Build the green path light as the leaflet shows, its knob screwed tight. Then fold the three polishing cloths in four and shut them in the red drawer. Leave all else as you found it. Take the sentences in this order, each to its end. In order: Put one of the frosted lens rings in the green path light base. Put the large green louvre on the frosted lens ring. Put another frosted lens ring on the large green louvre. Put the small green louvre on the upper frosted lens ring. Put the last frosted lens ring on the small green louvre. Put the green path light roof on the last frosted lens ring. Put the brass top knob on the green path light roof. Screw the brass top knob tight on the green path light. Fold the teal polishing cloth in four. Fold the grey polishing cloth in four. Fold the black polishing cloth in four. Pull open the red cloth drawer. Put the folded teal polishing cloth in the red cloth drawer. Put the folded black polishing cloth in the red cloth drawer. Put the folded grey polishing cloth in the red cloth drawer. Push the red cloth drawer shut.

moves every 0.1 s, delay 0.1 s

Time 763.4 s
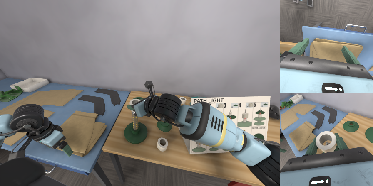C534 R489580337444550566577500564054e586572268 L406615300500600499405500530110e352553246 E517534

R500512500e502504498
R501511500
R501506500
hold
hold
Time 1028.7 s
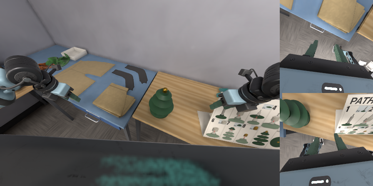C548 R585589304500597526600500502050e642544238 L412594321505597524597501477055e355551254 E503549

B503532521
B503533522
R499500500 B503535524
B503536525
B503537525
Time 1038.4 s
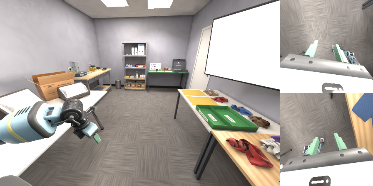C518 R604602269507597525596500471050e638557189 L445608339512597522585501448055e370564292 E520519

hold
hold
hold
hold
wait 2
B499500503
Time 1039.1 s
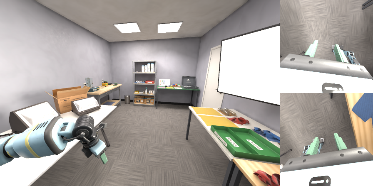C514 R606604264509597524594500466050e636559183 L450610341513597521583501444055e373566298 E523514

B498501508
B496503515
B494504523
B493505530
B491505537
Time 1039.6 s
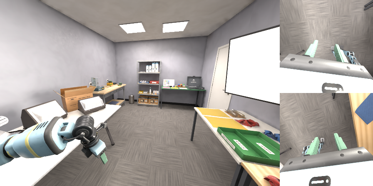C514 R606604264509597524594500466050e636559183 L450610341513597521583501444055e373566298 E523514

B490506543
B488507549
B486508554
B485509560
B484509565
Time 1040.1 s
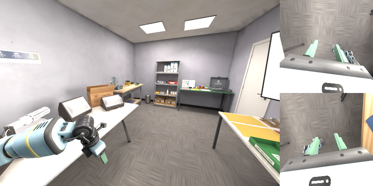C514 R606604264508597524594500466050e636559183 L450610341513597521583501444055e373566298 E523514

B483509569
B482510572
B481511575
B481511579
B480511581
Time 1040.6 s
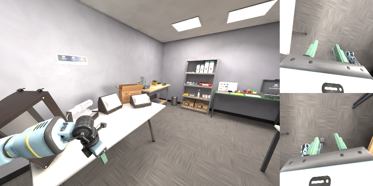C514 R606604264509597524594500466050e636559183 L450610341513597521583501444055e373566298 E523514

B479511582
B479512583
B479512584
B479511583
B480511582
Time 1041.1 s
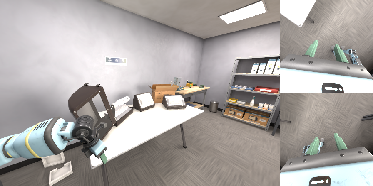C514 R606604264509597524594500466050e637559182 L450610341513597521583501444055e373566298 E523514

B480511580
B480511578
B481510575
B482510572
B483510569
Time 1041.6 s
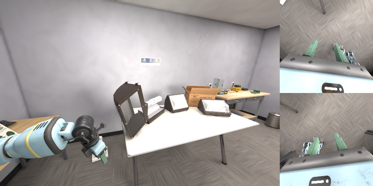C514 R606604264509597524594500466050e636559183 L450610341513597521583501444055e373566298 E523514

B485509564
B486508559
B487508553
B488507548
B490506542
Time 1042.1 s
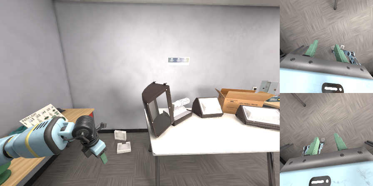C514 R606604264509597524594500466050e636559183 L450610341513597521583501444055e373566298 E523514

B491505536
B493505529
B495504522
B496502515
B498501508
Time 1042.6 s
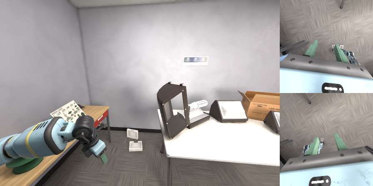C514 R606604264509597524594500466050e637559182 L450610341513597521583501444055e374566298 E523514

B501501505
B507501510
B515503521
B522505533
B529507544
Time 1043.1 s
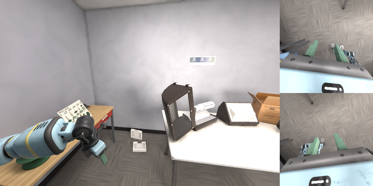C514 R606604264509597524594500466050e636559183 L450609341513597522583501444055e373566299 E523514

B535509554
B540511562
B544512568
B547513573
B549514577
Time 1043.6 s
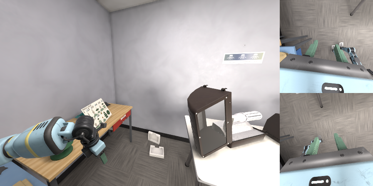C514 R606604264508597524594500466050e636559183 L450609341513597521583501444055e373566298 E523514

B550514578
B550514577
B548513574
B545512570
B541511565
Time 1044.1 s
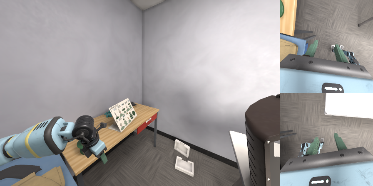C514 R606604264508597524594500466050e636559182 L450610341513597521583501444055e373566297 E523514

B537510557
B531508549
B525506539
B518504528
B511502516
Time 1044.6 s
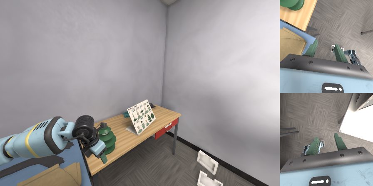C514 R606604264509597524594500466050e636559182 L450610341513597521583501444055e373566297 E523514

hold
B500500501
B501500502
B502501504
B504501505
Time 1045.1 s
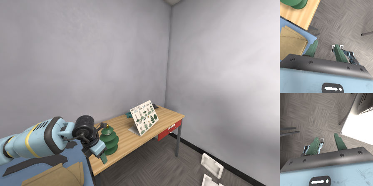C514 R606604264509597524594500466050e636559183 L450609341513597521583501444055e373566298 E523514

B505501506
B505501508
B506501509
B507501510
B507502511
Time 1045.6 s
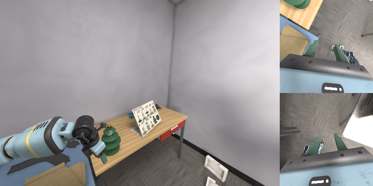C514 R606604264509597524594500466050e636559183 L450610341513597521583501444055e373566298 E523514

B508502512
B509502513
B509502514
B509502514
B509502514
